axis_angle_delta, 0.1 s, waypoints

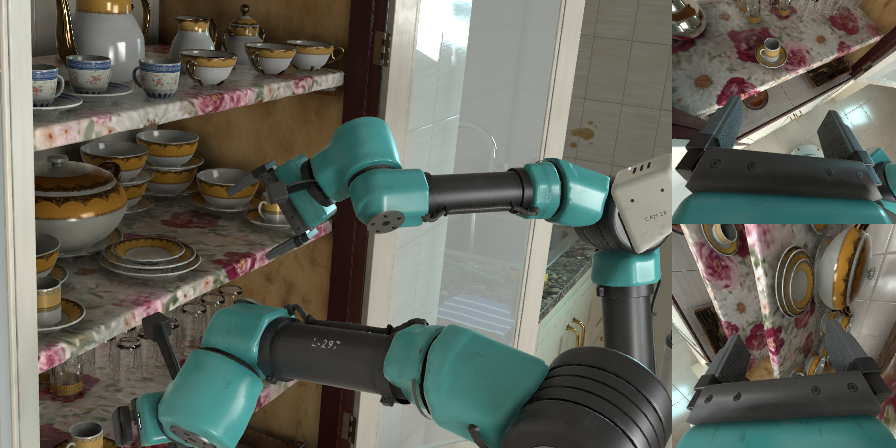R 564 -22 1422, 78 14 -61, 60 10 79, 93. L 494 274 1258, 67 -50 -54, -59 -80 1, 94. Camera -114 1073 1815, 43 -85 -29, -88 -47 7

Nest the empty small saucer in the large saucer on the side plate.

done
